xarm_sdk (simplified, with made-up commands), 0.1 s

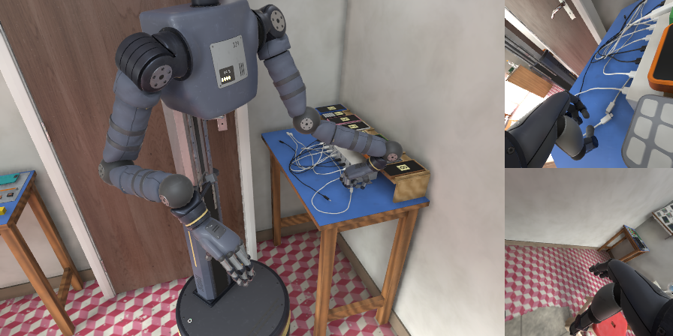R 341 -301 209, 0 0 -100, 99 17 0, 96, tips 15 -12 123, 21 106 124, 4 106 125, -13 107 122, -28 104 102. L 359 371 32, -3 -1 -100, 95 32 -4, 6, tips 18 -32 107, 18 -62 108, 6 -43 74, -10 -40 66, -21 -39 60. Base. Camera 752 -672 830, -55 64 -54, 78 62 -5
right.set_servo_cartesian([340.9, -300.7, 208.8, -179.8, 0.1, 99.9])
right.set_gripper_position(850)
right.move_thumb(15.0, -12.1, 123.0)
right.move_index(21.1, 105.7, 124.2)
right.move_middle(3.9, 106.4, 125.3)
right.move_ring(-12.6, 106.8, 121.6)
right.move_little(-28.2, 104.4, 102.2)
left.set_servo_cartesian([358.8, 371.3, 32.0, -177.9, 0.1, 108.8])
left.set_gripper_position(51)
left.move_thumb(17.5, -31.9, 106.7)
left.move_index(17.8, -62.2, 108.2)
left.move_middle(5.8, -43.1, 74.2)
left.move_ring(-9.9, -40.1, 65.9)
left.move_little(-21.4, -39.2, 59.5)
base.move(0.0, 0.0, 0.0)

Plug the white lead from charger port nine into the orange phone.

right.set_servo_cartesian([340.4, -300.3, 209.1, -179.8, 0.1, 99.9])
right.move_thumb(14.9, -12.0, 123.1)
right.move_index(21.1, 105.6, 124.3)
right.move_middle(3.9, 106.3, 125.3)
right.move_ring(-12.6, 106.7, 121.6)
right.move_little(-28.2, 104.3, 102.2)
left.set_servo_cartesian([358.8, 371.4, 27.0, -178.0, 0.2, 108.6])
left.set_gripper_position(49)
left.move_thumb(17.5, -31.7, 106.5)
left.move_index(17.8, -62.2, 107.9)
left.move_middle(5.7, -43.2, 74.5)
left.move_ring(-10.0, -40.1, 66.2)
left.move_little(-20.8, -39.4, 59.5)
